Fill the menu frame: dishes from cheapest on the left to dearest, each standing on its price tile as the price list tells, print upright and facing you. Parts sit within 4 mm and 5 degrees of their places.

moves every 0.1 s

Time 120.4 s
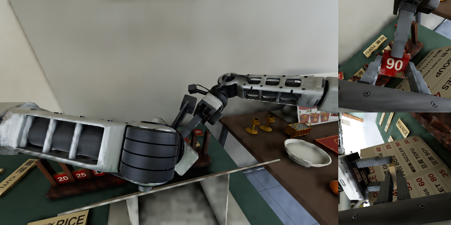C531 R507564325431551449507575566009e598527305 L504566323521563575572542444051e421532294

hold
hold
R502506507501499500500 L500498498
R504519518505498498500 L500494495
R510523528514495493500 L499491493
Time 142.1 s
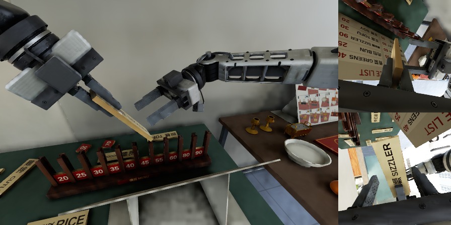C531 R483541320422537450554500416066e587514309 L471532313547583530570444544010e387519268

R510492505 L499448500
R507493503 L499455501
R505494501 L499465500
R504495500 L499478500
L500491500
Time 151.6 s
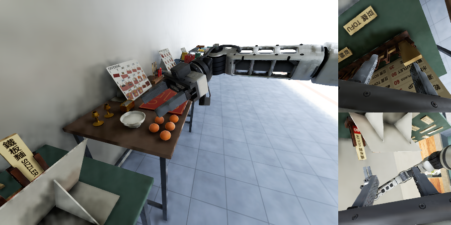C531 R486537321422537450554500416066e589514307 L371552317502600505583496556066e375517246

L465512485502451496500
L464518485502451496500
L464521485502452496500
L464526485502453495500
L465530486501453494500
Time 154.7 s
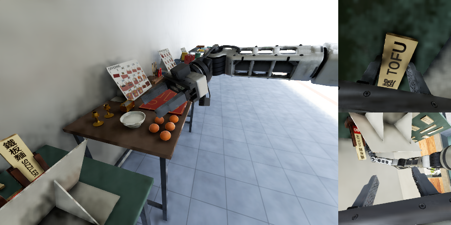C531 R486538321422537450554500416066e589514307 L328625299506598520404500528049e371544240

hold
hold
R498498500505498502464 L500484500
R496496500510497504500 L500467500
R495494499513496506500 L502453500501502499500
R495493500515495507500 L505445500501504498500
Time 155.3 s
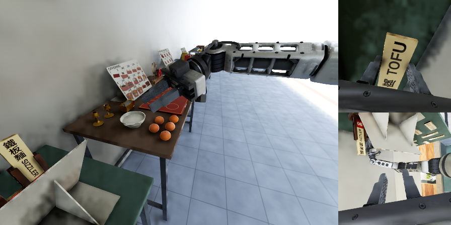C531 R485536321422540452557517420030e588513307 L329609299507598520405501530049e370539235

R495493500518494507500 L510439501501505497500
R495493500520493508500 L515437502501506496500e500482489
R494492500521492508500 L521438502502508495500e500483491
R494493501522491508500 L527440503502509495500
R495492501523491508500 L533444503503510495500
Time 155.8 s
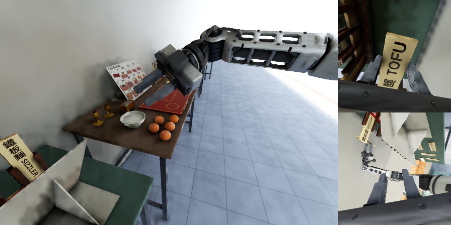C531 R482532321422546457563554443030e587512308 L340575300517596522410506543049e369530228

R495493501522491508500 L539447504504511494500
R495494500522491508500 L546452504504512493500
R495495500522490508500 L552457505504513492500
R495495500522490507500e497496500 L557464506505514492500
R495496500522490506500 L561469507506514492500
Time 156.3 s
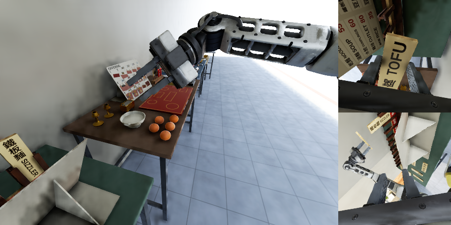C531 R479528321422551463560579484030e585512308 L367552303533591524424511563049e370527225

R494497499520490505500 L564474506507513492500
R494499499518491505500 L565480506507513492500
R495500500515493505500 L566485507507513492500e500498501
R495501499513494504500 L568489507508513492500e501495502
R495503498509495502500 L569494506508512493500
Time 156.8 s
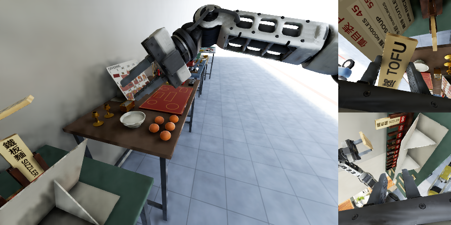C531 R476528321423555468553583517030e583511309 L402543306550582526442509581049e370526225

R494503497506497501500 L568498506508511493500
R496502499 L568501507508510493500
L567504506508510493500
L564507505507509494500
L558509505506507495500
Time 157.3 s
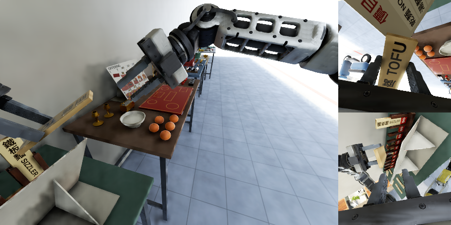C531 R475529320423556469552583521030e582511310 L437544309563573527458502591049e371524231

L547509504504505496500
R498501499 L535508503503503496500e503494513
R490507496 L519505502
R481514492
R475518490
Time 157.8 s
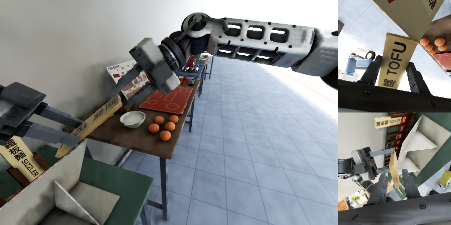C531 R469533318423556469552583521030e580512311 L449548310566570527462500592049e372522237

R474519489
R480515491
R487510495
R494504498
R498501499
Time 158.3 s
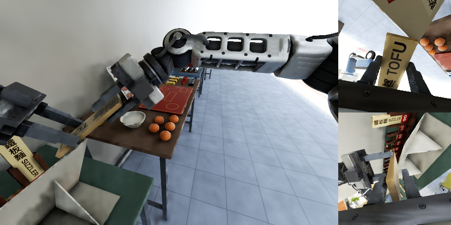C531 R461539315423556469552583521030e573513314 L449548310566570527462500592049e372522237

hold
hold
R500500500500499500470
hold
hold
L500500500500501500500
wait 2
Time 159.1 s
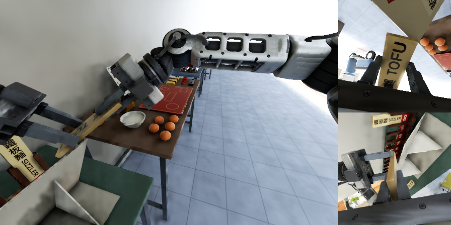C531 R461539315423556468552583521010e573513314 L449548310567570527462500592049e372522237

L500500500500500500517
hold
hold
hold
R501499500 L499497499
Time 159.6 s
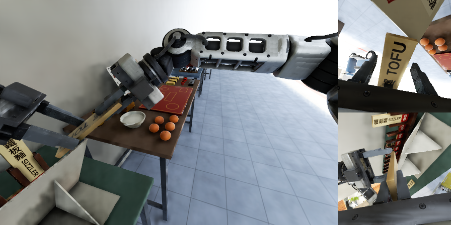C531 R461539315424556468552583521010e573513314 L449548310567570527462500592066e372522237

R506497502 L492485496
R511495504 L482472493499499501500
R514493505 L468467485496495503500
R514492506 L456470478492492505500
R512489505 L446482471491490507500
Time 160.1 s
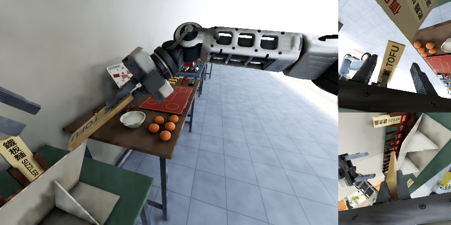C531 R467536317423556468552583521010e577513313 L433533302560575527454505589066e371522230

R509487504 L441495468491490507500
R504483502 L440506467491490506500
R500480499 L440513467492489506500
R498480498 L440518467492489507500
R498482498e496488496 L441521467493490507500
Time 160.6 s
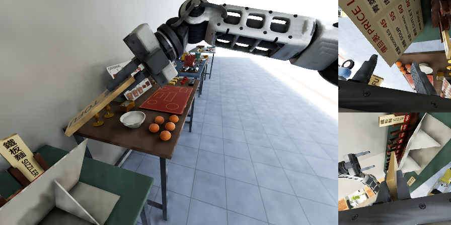C531 R469526317424556468552583521010e577510311 L400538284546585526436511576066e370533213

R498485499 L442526467493490507500
R499488499 L443529468493490506500
R500493499 L445532469494490506500e507522479
L446535470494490506500e508519478
L448539471495490506500e510509474
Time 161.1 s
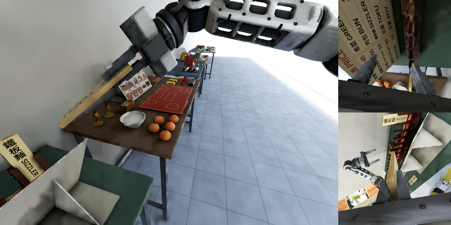C531 R468522317424556468552583521010e576506310 L370555267532591524422511562066e373545199

L450542471495490507500e512500470
L452544472495490507500e512491471
L454546474496490507500
L457550476497491506500
L461553479497492506500
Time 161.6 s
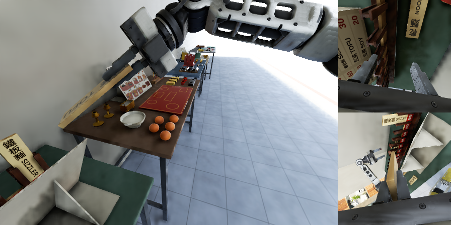C531 R468522317424556468552583521010e576506310 L346580253519596522412507546066e379543186

L466557481497492506500e505502492
L471559484497492505500e503503496
L478560488498493505500e500505501
L484558491498494505500e499505503
L490549494499496504500
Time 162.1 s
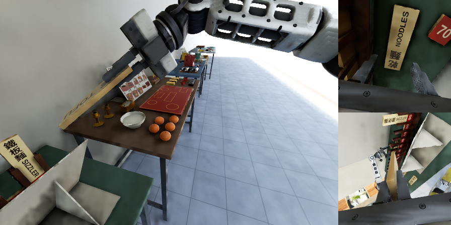C531 R468523317424556468552583521010e577507310 L334612246509598520406501534066e380545185

L495536498499497502500
L499519499
L500506499500500501500
hold
hold
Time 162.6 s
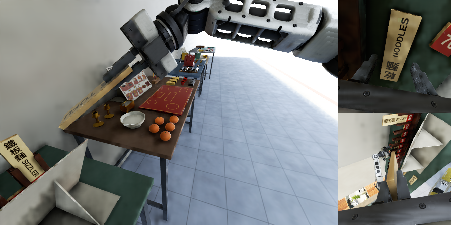C531 R468522317424556468552583521010e577507310 L333619246507598520405500532066e379545186

L500510500
L501518500
L501516500
L500509500
R500500500 L500504500
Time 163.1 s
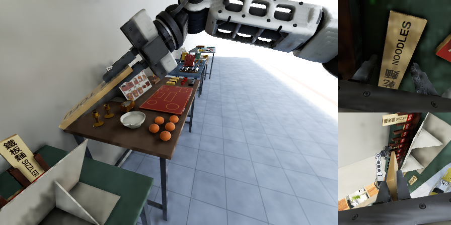C531 R468522317424556468552583521010e577507310 L333625245507598519405500533066e378545188

hold
L500500500500499500500
hold
hold
L500500500500500500470
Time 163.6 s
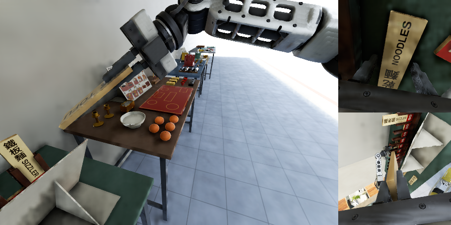C531 R468523317424556468552583521010e577507310 L333625245507598520405500532066e378545188

hold
hold
hold
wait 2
R503497501 L500484500
R505494501 L500466500e506499489
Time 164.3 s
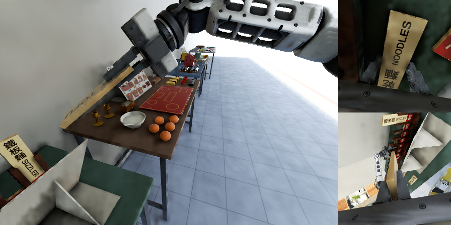C531 R469522317424556468552583521010e577507310 L333620246507598520405500532049e379545187

R506493501 L500452500e506499489
R505495501 L500444500e505500492
R503497501 L499438500
L497436499
L496438499
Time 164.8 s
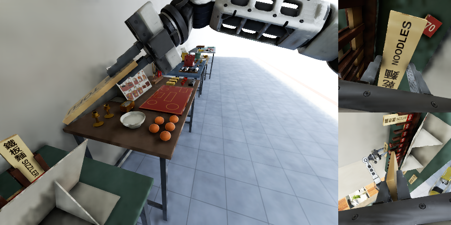C531 R471520318424556468552583521010e578506309 L332588245506598520405500532049e380543184

L495442500e493495511
L496454500e493498512
L498467500
L499482500
L499494500
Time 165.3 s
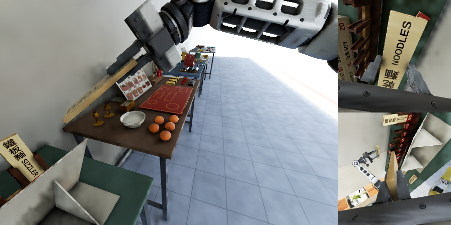C531 R471519318424556468552583521010e578506309 L331569245507598520405500532049e377540189

hold
hold
hold
B496500500
B488500500
B479500500
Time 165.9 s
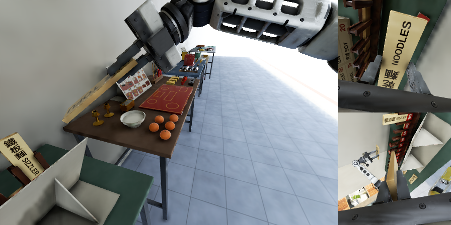C531 R471520318424556468552583521010e578506309 L331569245507598519405500532049e377540188

B471500500
B463500500
B456500500
B450500500
B444500500
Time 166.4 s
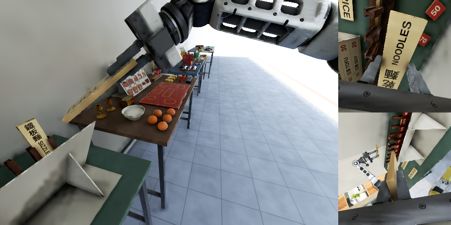C531 R471520318424556468552583521010e578506309 L331569245507598519405500532049e377540189

B440500501
B436500501
B433500500
B431500500
B431500500
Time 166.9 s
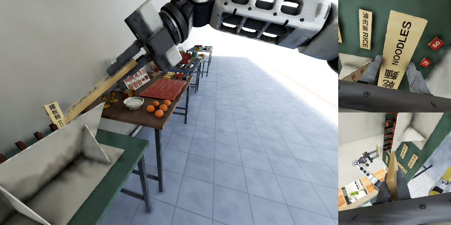C531 R471519318424556468552583521010e578506309 L331569245507598520405500532049e377540189

B431500500
B432500500
B435500500
B439500500
B443500500
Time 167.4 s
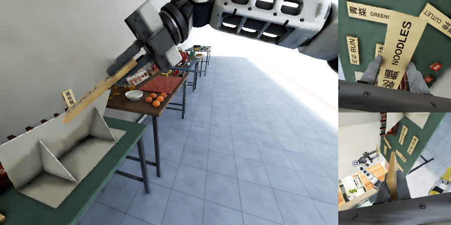C531 R471519318424556468552583521010e578506309 L331569245507598520405500532049e377540189

B448500500
B454500500
B461500500
B469500500
B477500500
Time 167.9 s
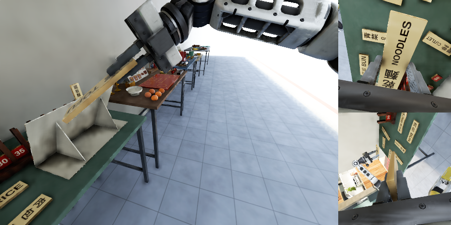C531 R471519318424556468552583521010e578506309 L331569245507598520405500532049e377540189

B485500501
B493500501
B499500508
B500500523
L500500499 B500500541
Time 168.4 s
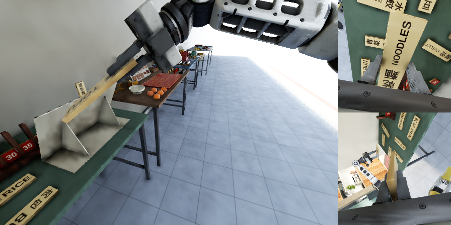C531 R471520318423556468552583521010e578506309 L331569245507598519405500532049e377540188

R499499498 B500500554
L500500498 B500500559
R499500500 B499500558
B499500549
B500500535
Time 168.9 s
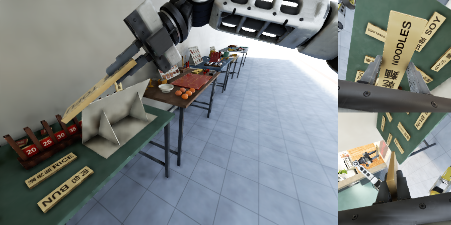C531 R470519318424556468552583521010e578506309 L331569244507598520405500532049e378540188

R501500501 L500500502 B500500516
R502500501 L500500503
hold
hold
hold
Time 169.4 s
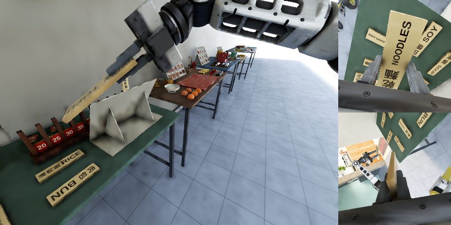C531 R471519318424556468552583521010e578506309 L331569245507598520405500532049e377540189

hold
B503500504
B511500514
B520500525
B529501536
L500500500 B537502546
